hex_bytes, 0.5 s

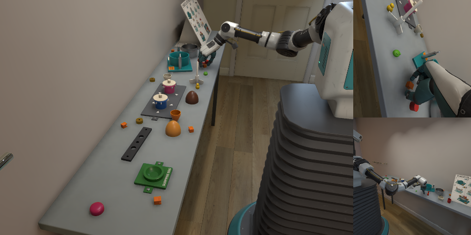R 154 586 1434, -14 95 29, -90 0 -43, 17, tips 15 24 124, 15 70 125, 6 43 74, -10 40 66, -21 39 60. Base. Camera 1403, 0 55 84, 100 0 0

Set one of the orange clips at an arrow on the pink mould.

800800800800800800EBD7FF8598008037A2802800800800800800800800800800800800800
